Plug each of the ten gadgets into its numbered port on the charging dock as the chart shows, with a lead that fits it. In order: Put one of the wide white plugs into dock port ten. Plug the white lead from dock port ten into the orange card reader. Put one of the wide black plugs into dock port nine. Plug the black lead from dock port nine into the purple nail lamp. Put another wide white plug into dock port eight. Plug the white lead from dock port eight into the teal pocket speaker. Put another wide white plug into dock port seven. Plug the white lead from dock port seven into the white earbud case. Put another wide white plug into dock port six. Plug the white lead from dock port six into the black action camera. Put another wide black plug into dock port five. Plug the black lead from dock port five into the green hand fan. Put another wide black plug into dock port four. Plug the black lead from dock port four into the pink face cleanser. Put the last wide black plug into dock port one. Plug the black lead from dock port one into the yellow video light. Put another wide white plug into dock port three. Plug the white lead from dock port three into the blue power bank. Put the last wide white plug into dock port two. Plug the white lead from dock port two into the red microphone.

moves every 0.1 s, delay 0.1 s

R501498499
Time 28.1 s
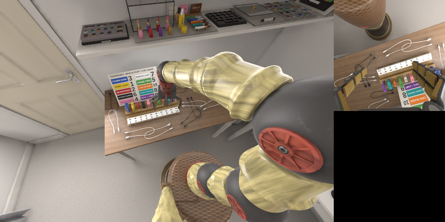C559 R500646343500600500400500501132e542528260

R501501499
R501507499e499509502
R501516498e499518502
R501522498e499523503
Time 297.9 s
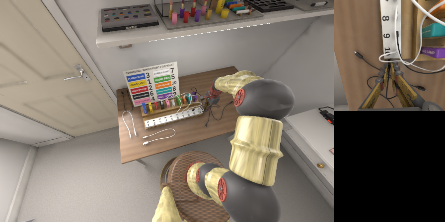C559 R579689368497600499473501596009e558555288

R500498499495500517500
R499498499496500514500
R499498499497500511500
hold
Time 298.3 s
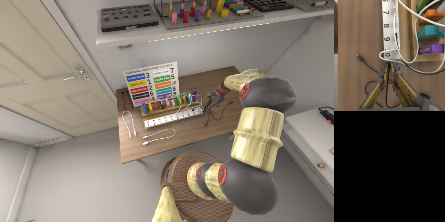C559 R579689368475597493473500596009e565558294

Re502512500
hold
R499499498500500500490
hold
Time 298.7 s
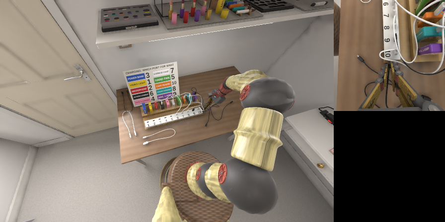C559 R579689368472596492473500596008e567560295

hold
hold
R499498499
hold
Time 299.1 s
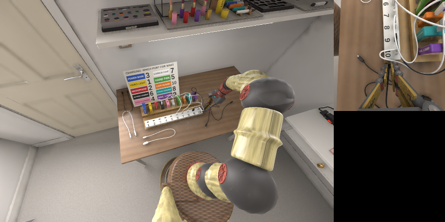C559 R579689368472596492473500596008e567560295

R500498499
R502497500
R505495501
R507491502
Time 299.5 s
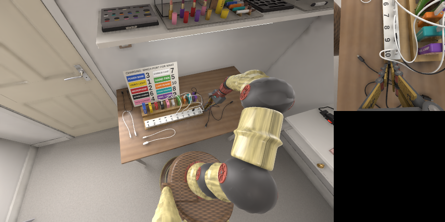C559 R580689368472596492473500596007e568560295

R507488501
R505488501
R503490500
R501494499
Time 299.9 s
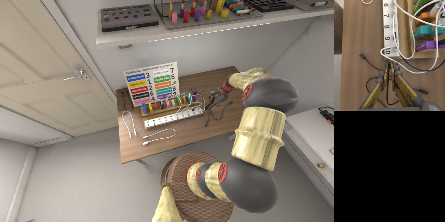C559 R582685369472596492473500596007e568559295

R500497499
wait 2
R501492496
R502485491
R502473483
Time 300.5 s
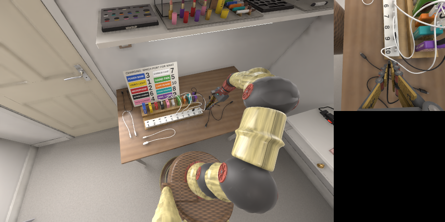C559 R583683368472596492473500596007e568558293

R500464475500501499500
R494458468500500497500
R486460464500500496500
R474467465501500495500
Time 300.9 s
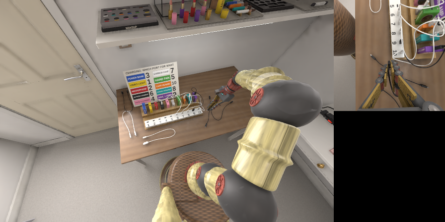C559 R582670359474596493474499596007e563550281

R463476468501500494500
R454484474501500493500
R449488481501500493500
R446492488501500493500
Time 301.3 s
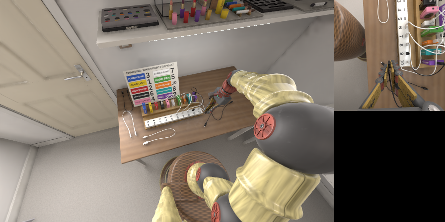C559 R569660346483598496474499597007e553543261

R444494493501500494500
R443495498502500495500
R443495503502500495500
R443496507502500494500
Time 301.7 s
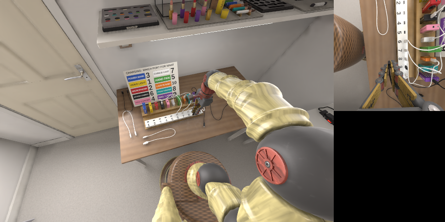C559 R545657343494600498474500597007e548541251

R444498512502500494500
R448505516502500494500
R454512519502501495500
R464520518502501496500
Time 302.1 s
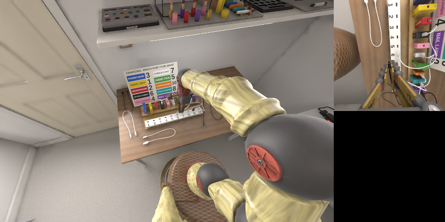C559 R522657348505600500475501597007e545541258

R476526514502500497500
R487527509502499498500
R495523505
R499518501
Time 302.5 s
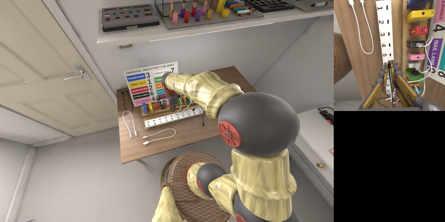C559 R511668354511599502475501597007e539545270

R501513500
R501508500
R501504500
R501501499
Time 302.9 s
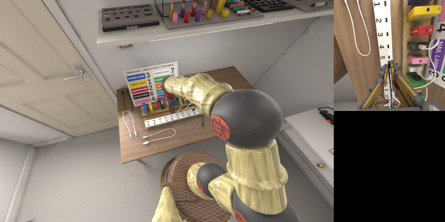C559 R511674355511599503475500597007e537547273

Re501513497
Re501513497
hold
hold
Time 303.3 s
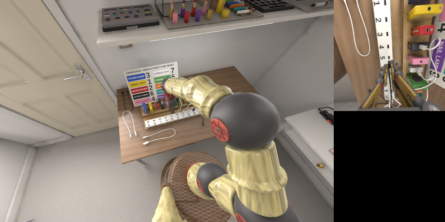C559 R511675355511599503475500597007e538549272

hold
hold
hold
hold
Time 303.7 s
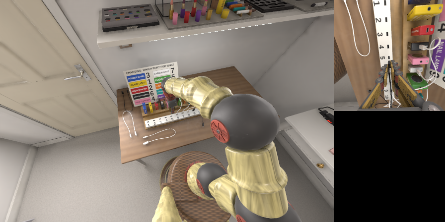C559 R511675355511599503475500597007e538549272

hold
R499503499
R498507498
R497510497
R497510498
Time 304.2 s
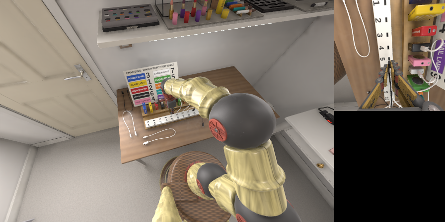C559 R510677355511599503475500597007e537550273

R499510498
R501509499
R502506499
R502504499
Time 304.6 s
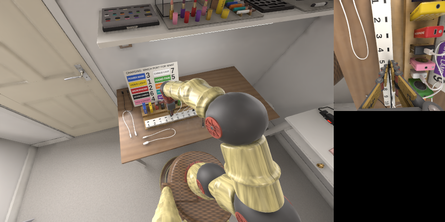C559 R509682355511599503475500597007e536551275

R503502499
R503502499
R502501499
R502502499
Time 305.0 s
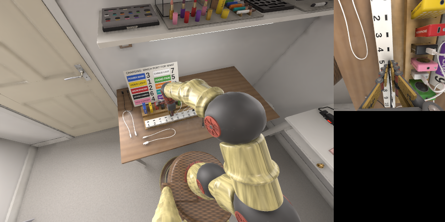C559 R510684355511599503475500597007e536552276

R502503499
R501506499
R500509499
R500511499
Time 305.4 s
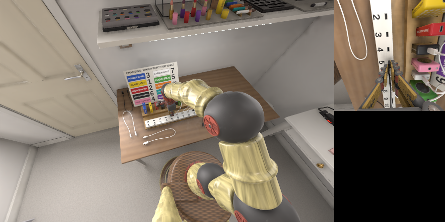C559 R510685355511599503475500597007e535552277

R500510499
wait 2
R500505499
R500504499
R500502499
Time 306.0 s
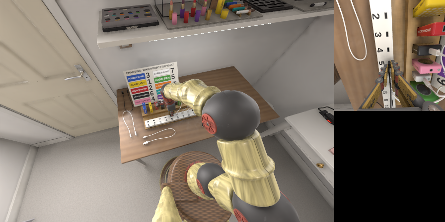C559 R510686355511599502475500597007e534553278

R500499499
R500498499
R500497499
hold
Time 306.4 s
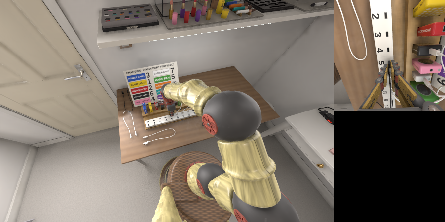C559 R510686355511599502475501597007e535553277

hold
R500498499
R500499499500501501519
hold
hold
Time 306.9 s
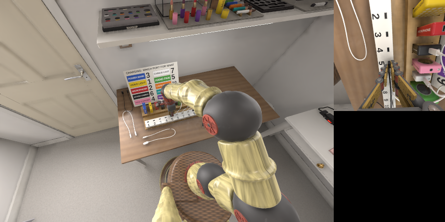C559 R510686355511599502475500597007e535553277

hold
hold
hold
hold
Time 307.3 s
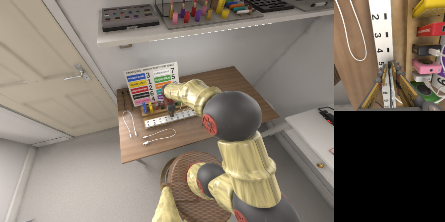C559 R510686355511599502476500597019e535553277

hold
hold
R496498498
R491497496
R484495495
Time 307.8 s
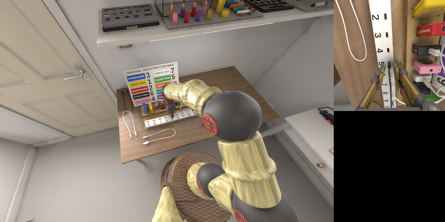C559 R509686354511599502476500597026e535553277

R480493494
R479490494
R480489494
R485489495
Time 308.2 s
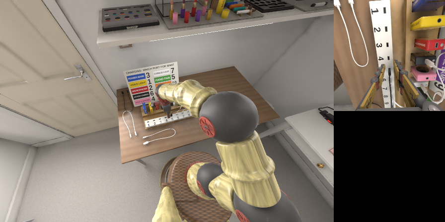C559 R501684352511599503475500597026e533552276

R490491496
R495494497
hold
hold
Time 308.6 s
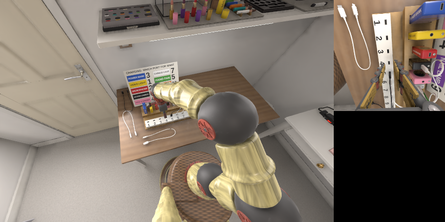C559 R496681351511599503476500597026e532551275

hold
R501493500
R500485499
R500471498500499500500
R503460497500497500500
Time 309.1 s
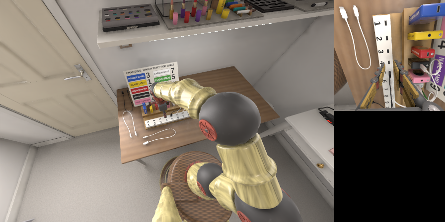C559 R496678351510599502476500597026e533550274

R510453497500493501500
R520454495499490501500
R534466494499486501500
R546481493499483502500
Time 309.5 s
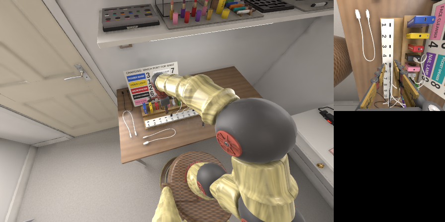C559 R500661350509600504467500594026e539544265

R553496493498482502500
R556506493498482501500
R557514493498483500500
R557516493499483501500
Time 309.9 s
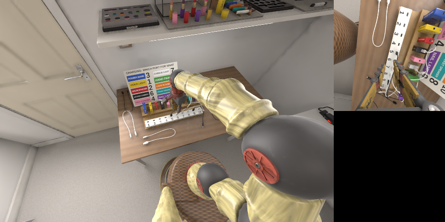C559 R520658348505600504444499583026e545542256

R557517493499484501500
R557518493499484500500
R556519494498483500500
R555519494498483500500
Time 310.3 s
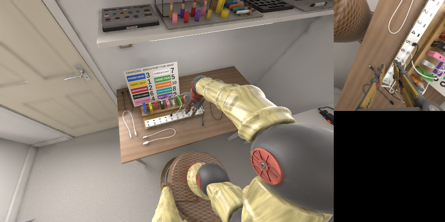C559 R544665345501600503426499567026e548542254

R550520494498484500500
R544519494499485499500
R533517496499488499500
R522515496499492499500
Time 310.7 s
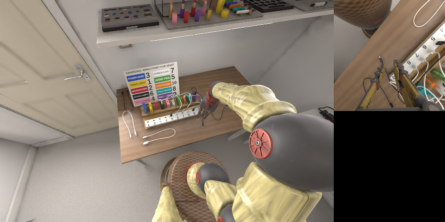C559 R565674343499600501412499547026e550544259

R512512497500495499500
R506507498
R502502499
hold
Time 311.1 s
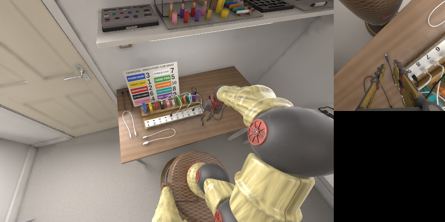C559 R571679342499600500408499540026e552545262

hold
R502502499500497500500
R503506500500493500500
R504514500500489500500
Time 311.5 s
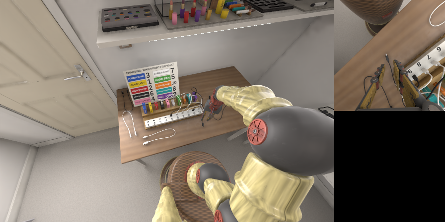C559 R571680343500600500408500538026e552546263

R505521500500487500500
R505526500500488500500
R503527500500491500500
R501524499
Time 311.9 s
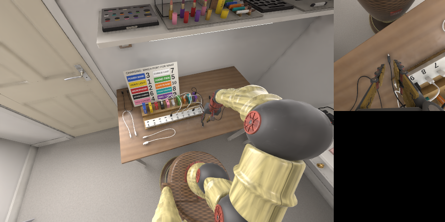C559 R573688343499600499403500522026e554548269

R501520498
R500514499
R500510499501500500500
R500505499
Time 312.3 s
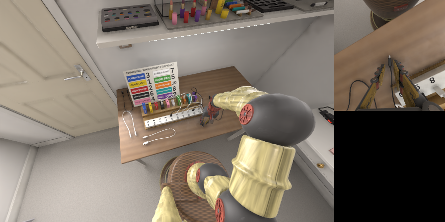C559 R573698343500600499402500519026e556552275

R501502499
hold
hold
R500500499
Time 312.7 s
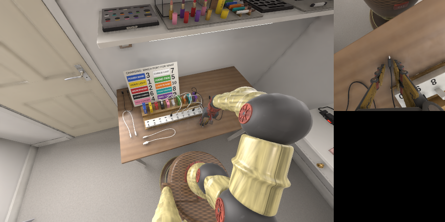C559 R574699343500600500402500518026e556552276

R500499499500500500490
R500499499500500500490
R500499499500500500490
hold
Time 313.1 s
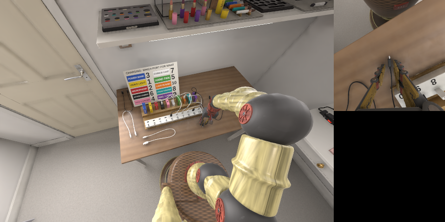C559 R573699343500600500402500518026e556552275

R501498499500500500475
R501498499
hold
hold
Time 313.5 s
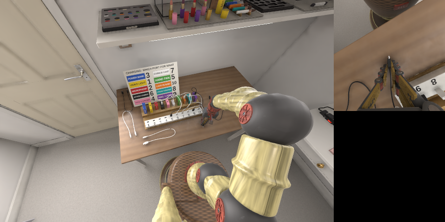C559 R573699343500600500402500518010e556552275

hold
hold
R500498499
R500495499
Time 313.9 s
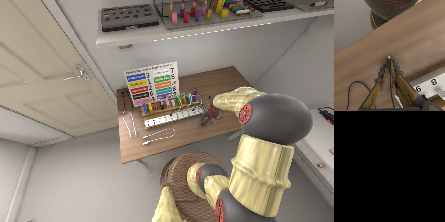C559 R573699343500600500402500518009e556552275

R500489499
R501479500
R501470500501501500500
R501463501503505499500
